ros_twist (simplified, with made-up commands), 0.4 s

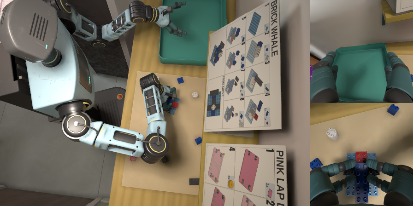R 448 -162 63, 40 -32 -86, -62 -79 0, 17, tips 19 -17 109, 19 16 109, -19 19 108, -19 -19 108. L 577 155 277, 88 -7 -47, -22 -93 -28, 112, tips 19 66 131, 19 -66 131, -19 -66 131, -19 66 131. Base. Camera 308 -390 1147, 5 22 -97, 96 -27 -1

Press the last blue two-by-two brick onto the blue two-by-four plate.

right_twist: {linear: {x: -0.027, y: 0.036, z: 0.046}, angular: {x: 0.00, y: -0.02, z: 0.07}}
right_gripper: {position: 0.024}
right_thumb: {thumb_x: 0.000, thumb_y: 0.003, thumb_z: 0.000}
right_index: {index_x: 0.000, index_y: 0.000, index_z: 0.000}
right_middle: {middle_x: 0.000, middle_y: 0.003, middle_z: 0.002}
right_ring: {ring_x: 0.000, ring_y: 0.000, ring_z: 0.000}
left_twist: {linear: {x: -0.001, y: 0.000, z: 0.001}, angular: {x: 0.00, y: 0.00, z: 0.00}}
left_gripper: {position: 0.112}
left_thumb: {thumb_x: 0.000, thumb_y: 0.000, thumb_z: 0.000}
left_index: {index_x: 0.000, index_y: 0.000, index_z: 0.000}
left_middle: {middle_x: 0.000, middle_y: 0.000, middle_z: 0.000}
left_ring: {ring_x: 0.000, ring_y: 0.000, ring_z: 0.000}
cmd_vel: {linear: {x: 0.000, y: 0.000}, angular: {z: 0.000}}
